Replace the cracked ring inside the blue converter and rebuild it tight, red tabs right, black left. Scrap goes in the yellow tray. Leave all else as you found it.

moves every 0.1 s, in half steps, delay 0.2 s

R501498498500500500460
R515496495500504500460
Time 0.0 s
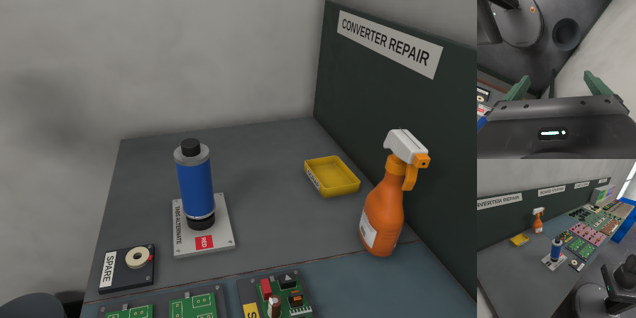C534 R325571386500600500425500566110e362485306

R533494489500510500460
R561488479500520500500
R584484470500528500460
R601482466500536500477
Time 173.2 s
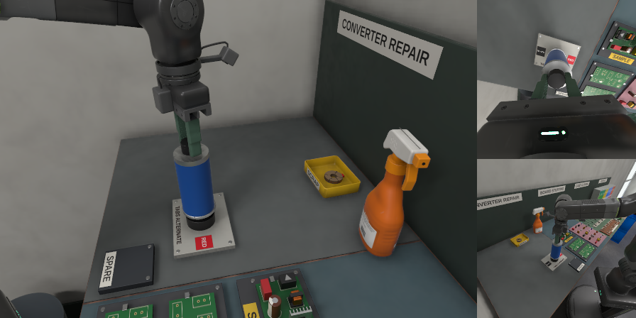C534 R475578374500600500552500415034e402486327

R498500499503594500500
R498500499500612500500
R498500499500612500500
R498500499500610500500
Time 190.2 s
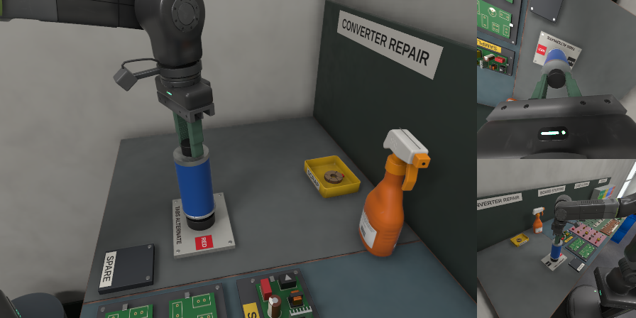C534 R475579374500600500447500585034e402486327

R497498497500604500500
R497498497500604500500
R497498497500604500500
R497498497500606500500
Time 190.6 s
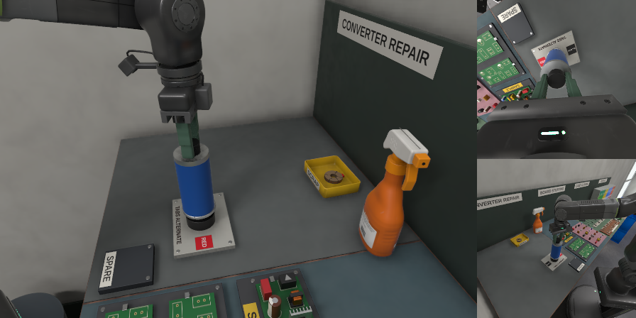C534 R475579374500600500522500598034e402486327

R497498497500606500500
R497498497501604498500
R497498497501604498500
R497498497500604500500
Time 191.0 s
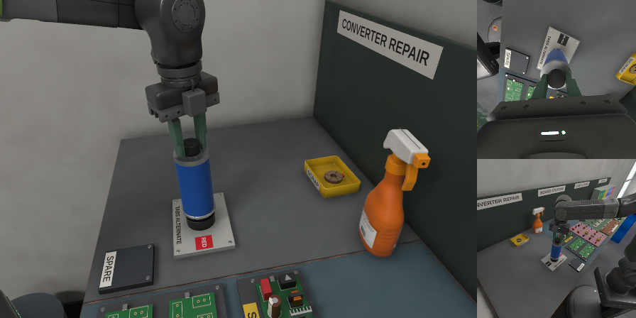C534 R475579374500600500584500554034e402486327

R498498499501604498500
R498498499501604498500
R498498499500596500500
R498498499500560500500
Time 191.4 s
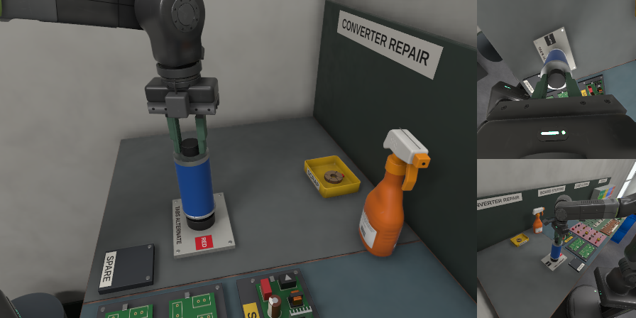C534 R475579374500600500598500479034e402486327

R498498499500524500500
hold
hold
R498498499501504498510
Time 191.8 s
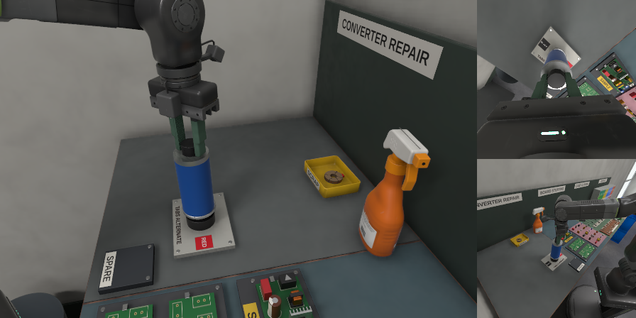C534 R475579374500600500585500447034e402486327

R498498499501504498509
hold
hold
hold
hold
